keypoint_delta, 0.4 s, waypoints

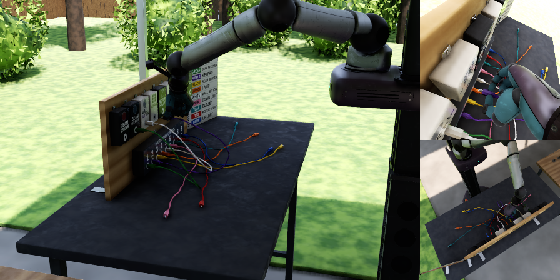R -135 472 1666, -32 95 -3, 31 13 94, 1, tips 18 35 106, 20 56 108, 7 45 62, -10 43 55, -22 42 51. Base. Camera 645, 0 31 95, 100 0 0

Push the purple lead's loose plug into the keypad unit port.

R481500503495498508493497499t501507497i501493496m500500501r500500501l500500500 B500500500
